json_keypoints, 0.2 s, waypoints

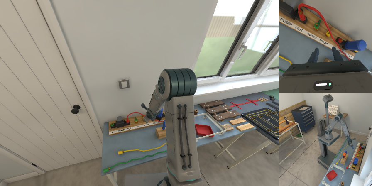R 546 52 183, 45 8 -89, 66 -70 28, 46. Base. Camera 11 147 845, 81 -4 -59, -5 -100 0
{"arm": {"points": [491.3, 42.7, 289.7, 524.1, 75.1, 174.2, 567.4, 29.3, 192.2]}, "base": [0.0, 0.0, 0.000]}

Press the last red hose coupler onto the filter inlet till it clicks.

{"arm": {"points": [511.0, 6.4, 300.3, 530.3, 27.3, 179.2, 579.3, -12.0, 198.0]}}
